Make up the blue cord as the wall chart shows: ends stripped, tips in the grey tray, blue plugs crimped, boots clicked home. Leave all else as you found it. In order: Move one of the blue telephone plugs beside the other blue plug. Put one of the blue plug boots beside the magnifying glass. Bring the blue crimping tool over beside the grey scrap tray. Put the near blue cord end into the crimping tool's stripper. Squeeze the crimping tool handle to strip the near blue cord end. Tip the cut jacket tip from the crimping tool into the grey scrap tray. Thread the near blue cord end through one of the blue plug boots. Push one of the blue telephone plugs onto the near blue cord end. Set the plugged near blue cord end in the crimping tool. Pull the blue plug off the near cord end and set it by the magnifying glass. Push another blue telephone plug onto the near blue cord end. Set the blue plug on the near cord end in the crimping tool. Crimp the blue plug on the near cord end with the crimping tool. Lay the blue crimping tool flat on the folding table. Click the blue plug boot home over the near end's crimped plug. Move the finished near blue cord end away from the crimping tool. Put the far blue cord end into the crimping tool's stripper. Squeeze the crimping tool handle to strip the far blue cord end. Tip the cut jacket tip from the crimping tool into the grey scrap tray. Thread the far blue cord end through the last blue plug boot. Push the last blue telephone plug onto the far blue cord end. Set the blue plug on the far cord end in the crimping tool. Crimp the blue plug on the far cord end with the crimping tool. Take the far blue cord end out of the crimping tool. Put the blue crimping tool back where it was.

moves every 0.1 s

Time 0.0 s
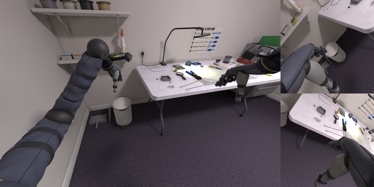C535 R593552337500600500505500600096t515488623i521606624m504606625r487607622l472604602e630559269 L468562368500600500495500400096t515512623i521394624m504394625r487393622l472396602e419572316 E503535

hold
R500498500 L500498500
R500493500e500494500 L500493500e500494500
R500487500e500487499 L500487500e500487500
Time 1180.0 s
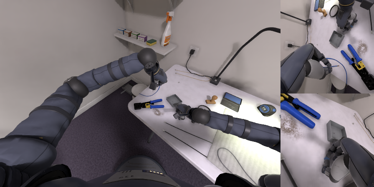C550 R564645330500600500497500600000t518535606i519556608m506544565r490541558l479540553e631575262 L520594350477593530403482483000t514460624i517448626m506455562r490457556l478458551e434569322 E502550

hold
hold
R500496500r500502499l500501500
R500493500
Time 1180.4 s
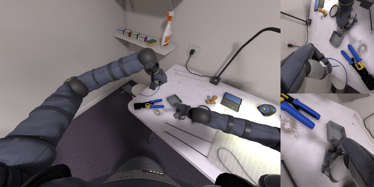C550 R564644330500600500497500600000t518535606i519556608m506544565r490542557l478541552e631575262 L520594350477593530403482483000t514460624i517448626m506455562r490457556l478458551e434569322 E502550

R499491500
R499490500
R500487500
R501486500
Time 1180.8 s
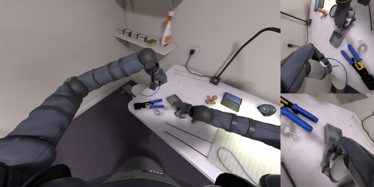C550 R564639330500600500497500600000t518535606i519556608m506544565r490543557l478541552e632574261 L520594350477593530403482483000t514460624i517448626m506455562r490457556l478458551e434569322 E502550

R500491500
hold
hold
R500500500
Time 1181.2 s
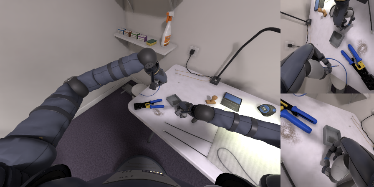C550 R564638330500600500497500600000t518535606i519556608m506544565r490543557l478541552e632573261 L520594350477593530403482483000t514460624i517448626m506455562r490457556l478458551e434569322 E502550

hold
Ri500495497m500500499
Rt501505498i501494496l500500499
Rm500501498r500500499
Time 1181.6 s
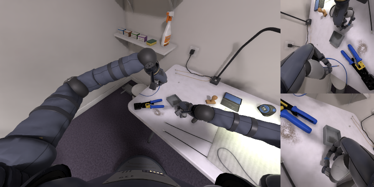C550 R564638330500600500497500600000t518535606i519555607m506544564r490543557l478542552e632573261 L520594350477593530403482483000t514460624i517448626m506455562r490457556l478458551e434569322 E502550

Rt500506498i501494497
hold
hold
R500491501494504503500t501505498r500501499 L500500500495498498500
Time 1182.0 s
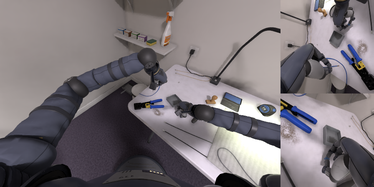C550 R564638330499600499498501600000t517536606i519556608m506545563r490543556l478541551e632573261 L521594350477593529403482483000t514460624i517448626m506455562r490457556l478458551e434569322 E502550

R500481501488508506500 L500500500490497496500
R498477501486510507500 L500501501488497494500
R496478500486510507500 L500501501488497494500
R495479500486510506500 L500501500488496494500
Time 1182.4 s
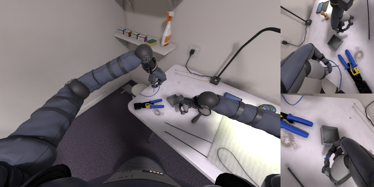C550 R563628329487597480511522597000t518536606i519556608m506545563r490543556l478541551e632570265 L521595350484598511403486481000t514460624i517448626m506455562r490457556l478458551e434571321 E502550

R495480499485510506500 L500501500489496494500
R493480498485509507500 L500501501489497495500
R492481498486509507500 L500501501488497495500
R491482498486510507500 L500502500488497494500
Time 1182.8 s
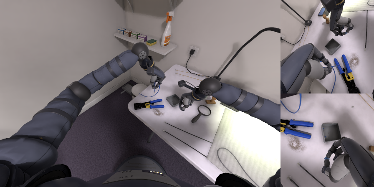C550 R559619328473589462522544587000t518536606i519556608m506545563r490543556l478541551e629569271 L521596349492599493403491477000t514460624i517448626m506455562r490457556l478458551e434574320 E502550

R491483497486510507500 L500502500489496494500
R489484497486510507500 L499502500489496495500
R488485496486510507500e494495513 L499501500488497495500
R487485496486510507500e494497512 L500502501488497494500
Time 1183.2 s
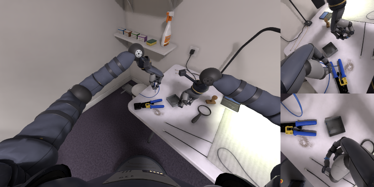C550 R554612326457576450528563572000t518536606i519556608m506545563r490543556l478541551e627567276 L521596349501597475404495474000t514460624i517448626m506455562r490457556l478458551e434578319 E502550

R487486496486510507500 L500502501489496494500
R486487496485509507500 L500502500489496495500
R486487496486509507500 L500502500488497495500
R485488496486510507500 L500503500488497494500
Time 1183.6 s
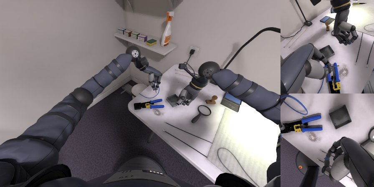C550 R547605323442559443530580552000t518536606i519556608m506545563r490543556l478541551e624568280 L522597348511591459405498469000t514460624i517448626m506455562r490457556l478458551e434581318 E502550

R484489497486510507500 L500502500489497494500
R483490497486510507500 L499502500489496494500
R483491497486510507500 L500502501488496495500
R483492498486510507500 L500503500488497495500
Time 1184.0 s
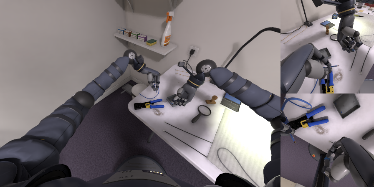C550 R539600322428540443527592529000t518536606i519556608m506545563r490543556l478541551e622570283 L522598348521581445407500464000t514460624i517448626m506455562r490457556l478458551e435585316 E502550

R482493499486509507500 L500503499489497495500
R481494501486509507500i501493496 L500502500493498496500
R481494503486510507500
R482496507486510508500
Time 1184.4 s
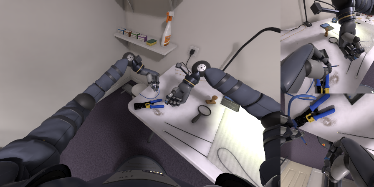C550 R532597323418522447521597508000t518536606i519555608m506545563r490543556l478541551e619573286 L523598348526575439407501462000t514460624i517448626m506455562r490457556l478458551e435588315 E502550

R484498510486510508500
R487501514486510507500
R490503517487509506500
R493504517492506504500
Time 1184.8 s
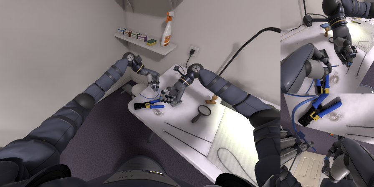C550 R525597330410501457509598484000t518536606i519555608m506545563r490543556l478541551e614578289 L523598348526575439407501462000t514460624i517448626m506455562r490457556l478458551e435588315 E502550

R495503515
R498501509
hold
R500500500
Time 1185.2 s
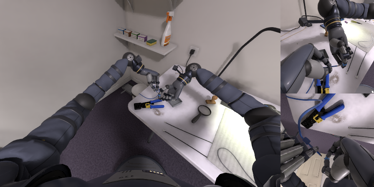C550 R524597333409501458508598483000t518536606i519555608m506545563r490543556l478541551e612578291 L523598348526575439407501462000t514460624i517448626m506455562r490457556l478458551e435588315 E502550

hold
hold
hold
hold
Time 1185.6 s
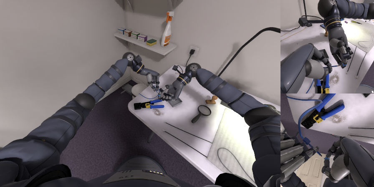C550 R524597333409501458508598483000t518536606i519555608m506545563r490543556l478541551e612578291 L523598348526575439407501462000t514460624i517448626m506455562r490457556l478458551e435588315 E502550

hold
hold
hold
hold
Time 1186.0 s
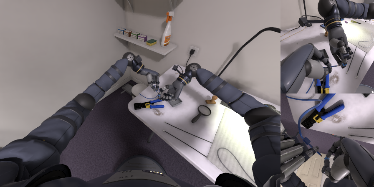C550 R524597333409501458508598483000t518536606i519555608m506545563r490543556l478541551e612578291 L523598348526575439407501462000t514460624i517448626m506455562r490457556l478458551e435588315 E502550

hold
Rt500505499i502493495
hold
hold
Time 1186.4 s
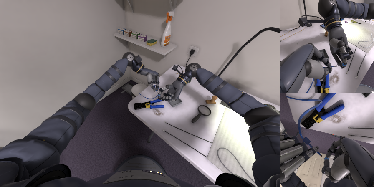C550 R524597333409501458508598483000t518535607i520555607m506545563r490543556l478541551e612578291 L523598348526575439407501462000t514460624i517448626m506455562r490457556l478458551e435588315 E502550

R499500501499502500500
R498500502499504500500
R498500502500505500500
R498500503500506500500
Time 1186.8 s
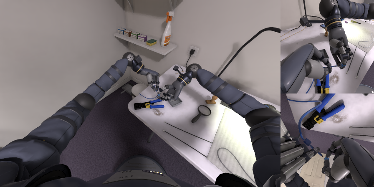C550 R523597334407500464507598482000t517535607i520555607m506545563r490543556l478541551e613579291 L523598348526575439407501462000t514460624i517448626m506455562r490457556l478458551e435588315 E502550

R498500503499506499500
R498500502500505499500
R498500501500503500500
Re502497499
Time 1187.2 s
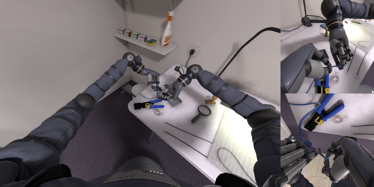C550 R522597336405501470507598481000t517535607i520555607m506545563r490543556l478541551e614579289 L523598348526575439407501462000t514460624i517448626m506455562r490457556l478458551e435588315 E502550

R500500500
hold
hold
hold
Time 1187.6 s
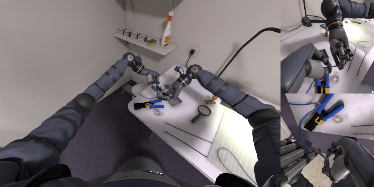C550 R522598336405501470507598481000t517535607i520555607m506545563r490543556l478541551e614578289 L523598348526575439407501462000t514460624i517448626m506455562r490457556l478458551e435588315 E502550

hold
hold
hold
R499501500
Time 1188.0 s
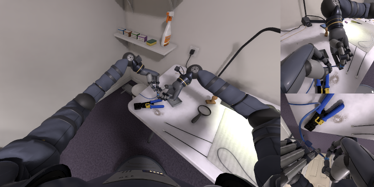C550 R522598336405501470507598481000t517535607i520555607m506545563r490543556l478541551e614578289 L523598348526575439407501462000t514460624i517448626m506455562r490457556l478458551e435588315 E502550

R499501501t501506497i500494496
R499501502
R500500503
R500500502
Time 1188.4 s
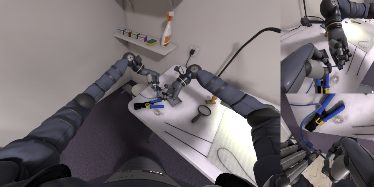C550 R522598337405501470507598481000t518535606i519555607m506545563r490543556l478541551e613578290 L523598348526575439407501462000t514460624i517448626m506455562r490457556l478458551e435588315 E502550

R499500502
hold
R500500501
hold
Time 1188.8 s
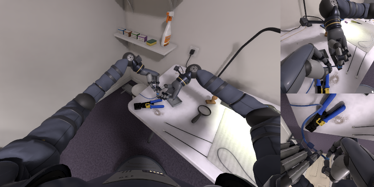C550 R522598337405501470507598481000t518535606i519555607m506545563r490543556l478541551e613578291 L523598348526575439407501462000t514460624i517448626m506455562r490457556l478458551e435588315 E502550

hold
hold
hold
R499500500500501499500
R499500500500503499500
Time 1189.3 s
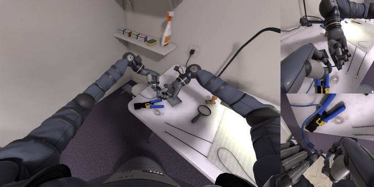C550 R522598337405501470507598481000t518535606i519555607m506545563r490543556l478541551e613578291 L523598348526575439407501462000t514460624i517448626m506455562r490457556l478458551e435588315 E502550

hold
R500500501
hold
R499501502
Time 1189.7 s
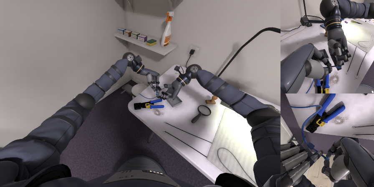C550 R522598338404501472507598481000t518535606i519555607m506545563r490543556l478541551e613578290 L523598348526575439407501462000t514460624i517448626m506455562r490457556l478458551e435588315 E502550

hold
R500500501
hold
hold
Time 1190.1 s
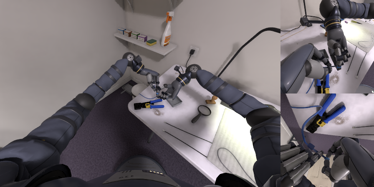C550 R522598338404501472507598481000t518535606i519555607m506545563r490543556l478541551e613578291 L522598348526575439407501462000t514460624i517448626m506455562r490457556l478458551e435588315 E502550

hold
hold
hold
hold
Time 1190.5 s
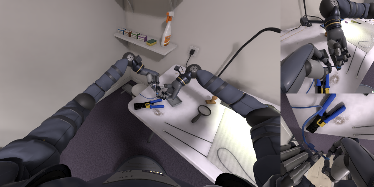C550 R522598338404501472507598481000t518535606i519555607m506545563r490543556l478541551e613578291 L522598348526575439407501462000t514460624i517448626m506455562r490457556l478458551e435588315 E502550

R500501501500500501500 Lt504489497
hold
R500500501
R500499501500500498500
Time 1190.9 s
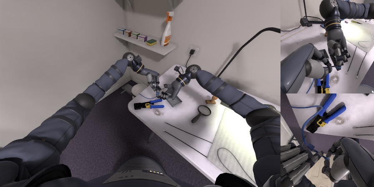C550 R522599338404501472506598481000t517535606i519555607m506545563r490543556l478541551e613578290 L522598348526575439407501462000t514460624i516448626m506455562r490457556l478458551e435588315 E502550

R500499501500499496500
R499499501500500500500
R499500502500501504500
hold
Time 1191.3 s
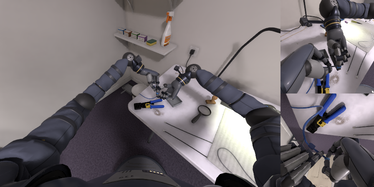C550 R522598339404501472506598481000t517535606i519555607m506545563r490543556l478541551e613578291 L522598348526575439407501462000t514460624i516448626m506455562r490457556l478458551e435588315 E502550

R500500501500500499500
R500500501
hold
hold
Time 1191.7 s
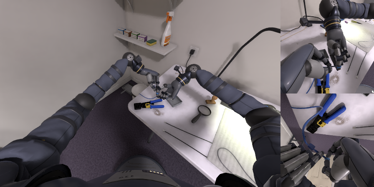C550 R522598339404501472507598481000t517535606i519555607m506545563r490543556l478541551e613578291 L522598348526575439407501462000t514460624i516448626m506455562r490457556l478458551e435588315 E502550

hold
hold
hold
R500499500
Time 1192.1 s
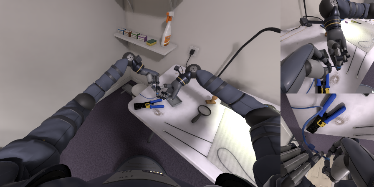C550 R522599339404501472507598481000t517535606i519555607m506545563r490543556l478541551e613578291 L522598348526575439407501462000t514460624i516448626m506455562r490457556l478458551e435588315 E502550

R501499498
hold
R501500499
R500500499
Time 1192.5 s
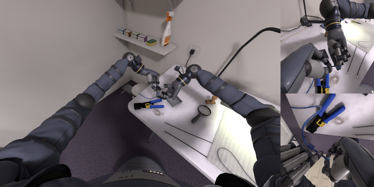C550 R522598338404501472507598481000t517535606i519555607m506545563r490543556l478541551e613578290 L523598348526575439407501462000t515460624i516448626m506455562r490457556l478458551e435588315 E502550

hold
hold
hold
hold
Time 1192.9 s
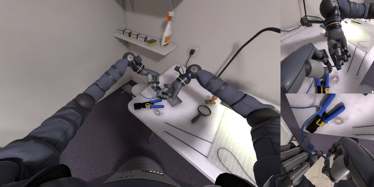C550 R522598338404501472507598481000t518535606i519555607m506545563r490543556l478541551e613578290 L523598348526575439407501462000t515460624i516448626m506455562r490457556l478458551e435588315 E502550

R500499500500503499500
R500499499500506499500
R500500499500508499500
R500500499499508498500
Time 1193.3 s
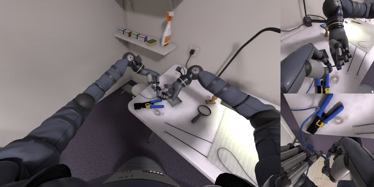C550 R522598338402503480507598480000t518535606i519555607m506545563r490543556l478541551e615578288 L523598348526575439407501462000t515460624i516448626m506455562r490457556l478458551e435588315 E502550

R499499500499508498500
R499499500500507499500
R500500500500504499500
hold
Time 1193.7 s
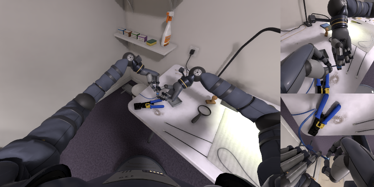C550 R522598338401505489507597479000t518535606i519555607m506545563r490543556l478541551e617577286 L522598348526575439407501462000t515460624i516448626m506455562r490457556l478458551e435588315 E502550

R500500500i501494497
hold
hold
hold
